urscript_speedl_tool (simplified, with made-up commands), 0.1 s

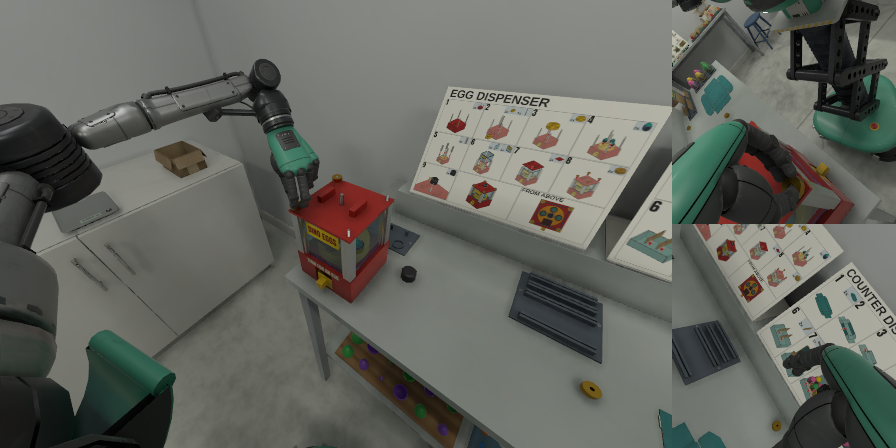R 570 226 98, -1 100 0, 16 1 99, 96, tips 15 -12 123, 24 106 124, 6 106 126, -10 41 66, -22 39 60. L -101 282 413, -2 100 3, -54 -3 84, 10, tips 14 -36 123, 23 -59 123, 6 -62 125, -10 -43 56, -22 -41 51. Base. Head 25 34. Camera 1312, -3 65 76, 100 5 0

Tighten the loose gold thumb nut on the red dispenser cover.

right: speedl(in_tool([0.000, 0.000, 0.000, 0.00, 0.00, 0.00]), a=5)
right: rq_move(1)
right: set_thumb([0.000, 0.000, 0.000])
right: set_index([0.000, 0.000, 0.000])
right: set_middle([0.000, 0.000, 0.000])
right: set_ring([0.000, 0.000, 0.000])
right: set_little([0.000, 0.000, 0.000])
left: speedl(in_tool([0.000, 0.000, 0.000, 0.07, 0.01, 1.89]), a=5)
left: rq_move(231)
left: set_thumb([-0.010, 0.071, 0.020])
left: set_index([0.010, -0.039, 0.000])
left: set_middle([0.000, -0.029, 0.010])
left: set_ring([0.000, 0.010, 0.030])
left: set_little([0.003, 0.022, 0.012])
set_base([0.000, 0.000, 0.00])
set_head([0.00, 0.00])
